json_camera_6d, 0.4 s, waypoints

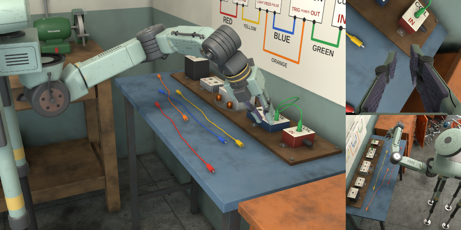R 241 0 1001, 52 66 53, 80 -17 -58, 22. Base. Camera 542, -1 -91 -41
{"arm": {"position": [0.241, 0.000, 1.001], "rotation": [0.292, -0.730, 0.618, 0.799, -0.169, -0.577], "gripper": 0.022}, "base": [0.000, 0.000, 0.000]}

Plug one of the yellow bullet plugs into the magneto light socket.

{"arm": {"position": [0.214, -0.004, 1.026], "rotation": [0.206, -0.519, 0.830, 0.881, -0.272, -0.388], "gripper": 0.022}, "base": [0.000, 0.000, 0.000]}
